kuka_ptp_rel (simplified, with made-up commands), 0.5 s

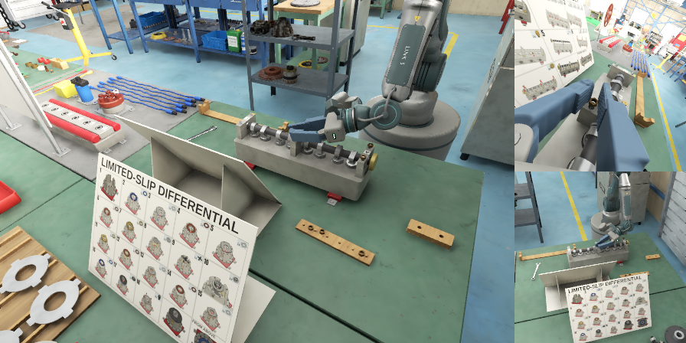R joints 1 24 130 -97 66 -31, 500 -234 164, 26 -91 -31, -95 -29 6, 12. Torso joints 83. Base. Camera 1151 114 633, -61 -46 -64, -56 83 -7

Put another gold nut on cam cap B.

PTP_REL {A1 0.07, A2 0.84, A3 0.03, A4 -0.44, A5 0.08, A6 0.94}
GRIP(10.0)
